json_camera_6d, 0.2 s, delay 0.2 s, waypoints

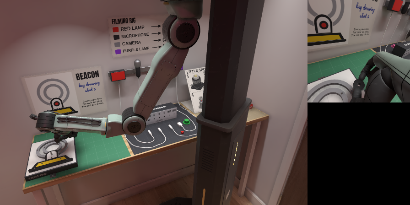R -454 181 1039, -33 73 60, 48 -42 77, 13, tips 23 34 129, 23 77 131, 8 54 76, -13 52 67. Base. Camera 1493, -3 -89 -45
{"arm": {"position": [-0.454, 0.181, 1.039], "rotation": [-0.812, -0.542, 0.215, 0.484, -0.421, 0.768], "gripper": 0.013, "thumb": [0.023, 0.034, 0.129], "index": [0.023, 0.077, 0.131], "middle": [0.008, 0.054, 0.076], "ring": [-0.013, 0.052, 0.067]}, "base": [0.000, 0.000, 0.000]}

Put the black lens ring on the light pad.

{"arm": {"position": [-0.497, 0.226, 0.984], "rotation": [-0.814, -0.539, 0.214, 0.479, -0.417, 0.773], "gripper": 0.000, "thumb": [0.023, 0.036, 0.127], "index": [0.024, 0.073, 0.129], "middle": [0.008, 0.054, 0.076], "ring": [-0.013, 0.052, 0.067]}, "base": [0.000, 0.000, 0.001]}
